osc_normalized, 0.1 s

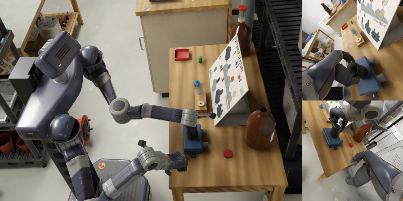R 506 -223 181, 0 0 -100, 76 65 0, 49, tips 15 15 124, 24 79 126, 6 79 125, -10 40 66, -22 39 60. L 555 46 126, 0 0 -100, 19 -98 0, 49, tips 16 -14 125, 24 -79 125, 7 -79 126, -10 -43 56, -22 -42 51. Base. Camera 666 -978 1462, -18 65 -74, 98 13 -13

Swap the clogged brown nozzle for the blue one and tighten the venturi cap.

[0.000, 0.000, 0.000, 0.000, 0.000, 0.000, -0.02, 0.000, 0.000, 0.000, 0.000, 0.000, 0.000, 0.000, 0.000, 0.000, 0.000, 0.000, 0.000, 0.000, 0.000, 0.000, 0.000, 0.000, 0.000, 0.000, 0.003, -0.322, -0.22, -0.004, 0.007, 0.000, 0.000, 0.000, 0.000, 0.000, -0.008, 0.000, 0.000, 0.004, 0.010, 0.002, 0.010, 0.010, 0.000, 0.000, 0.000]
